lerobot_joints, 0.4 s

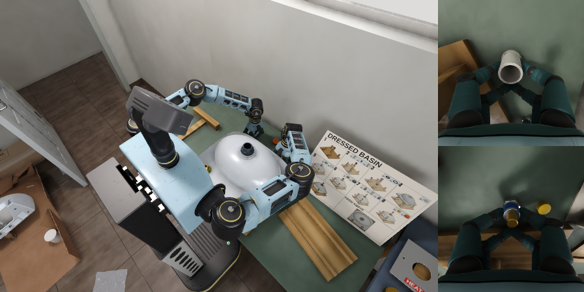R joints 80 17 -102 58 -84 78 -46, 543 -119 30, -14 1 -99, -7 -100 0, 18, tips 19 -16 130, 19 18 131, -19 5 126, -19 -5 126. L joints 91 10 -121 59 -73 64 29, 564 83 40, 0 0 -100, 96 -28 0, 24, tips 19 20 130, 19 -20 130, -19 -5 125, -19 5 126. Torso joints 669. Base. Camera -43 -388 1013, 35 47 -81, 73 -68 -7
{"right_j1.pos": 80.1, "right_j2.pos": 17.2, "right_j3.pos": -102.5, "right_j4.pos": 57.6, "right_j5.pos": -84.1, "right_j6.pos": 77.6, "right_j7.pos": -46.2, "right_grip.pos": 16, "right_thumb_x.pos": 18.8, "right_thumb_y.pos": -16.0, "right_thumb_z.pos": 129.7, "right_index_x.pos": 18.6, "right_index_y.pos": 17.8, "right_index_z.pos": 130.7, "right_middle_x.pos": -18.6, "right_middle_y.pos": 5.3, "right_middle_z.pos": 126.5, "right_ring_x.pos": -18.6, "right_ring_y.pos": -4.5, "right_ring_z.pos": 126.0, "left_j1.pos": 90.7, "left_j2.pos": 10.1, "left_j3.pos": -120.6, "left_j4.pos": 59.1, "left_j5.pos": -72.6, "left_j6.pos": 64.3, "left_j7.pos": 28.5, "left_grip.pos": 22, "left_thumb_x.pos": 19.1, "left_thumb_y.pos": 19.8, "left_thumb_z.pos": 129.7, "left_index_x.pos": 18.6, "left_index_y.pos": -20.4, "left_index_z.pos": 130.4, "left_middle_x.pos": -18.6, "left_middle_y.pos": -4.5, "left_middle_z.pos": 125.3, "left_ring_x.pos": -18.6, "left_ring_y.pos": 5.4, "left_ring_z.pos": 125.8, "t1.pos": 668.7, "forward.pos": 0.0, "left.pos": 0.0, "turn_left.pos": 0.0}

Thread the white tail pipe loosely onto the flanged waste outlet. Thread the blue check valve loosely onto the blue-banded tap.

{"right_j1.pos": 80.1, "right_j2.pos": 17.3, "right_j3.pos": -102.5, "right_j4.pos": 57.7, "right_j5.pos": -84.1, "right_j6.pos": 77.6, "right_j7.pos": -46.2, "right_grip.pos": 3, "right_thumb_x.pos": 18.8, "right_thumb_y.pos": 9.0, "right_thumb_z.pos": 117.7, "right_index_x.pos": 18.6, "right_index_y.pos": -20.2, "right_index_z.pos": 107.7, "right_middle_x.pos": -18.6, "right_middle_y.pos": -18.7, "right_middle_z.pos": 110.5, "right_ring_x.pos": -18.6, "right_ring_y.pos": 19.4, "right_ring_z.pos": 110.0, "left_j1.pos": 90.7, "left_j2.pos": 10.1, "left_j3.pos": -120.6, "left_j4.pos": 59.1, "left_j5.pos": -72.6, "left_j6.pos": 64.3, "left_j7.pos": 28.6, "left_grip.pos": 8, "left_thumb_x.pos": 18.9, "left_thumb_y.pos": -2.1, "left_thumb_z.pos": 120.7, "left_index_x.pos": 18.6, "left_index_y.pos": 13.6, "left_index_z.pos": 112.4, "left_middle_x.pos": -18.6, "left_middle_y.pos": 13.5, "left_middle_z.pos": 114.7, "left_ring_x.pos": -18.6, "left_ring_y.pos": -12.4, "left_ring_z.pos": 115.1, "t1.pos": 668.7, "forward.pos": 0.0, "left.pos": -0.1, "turn_left.pos": 0.0}
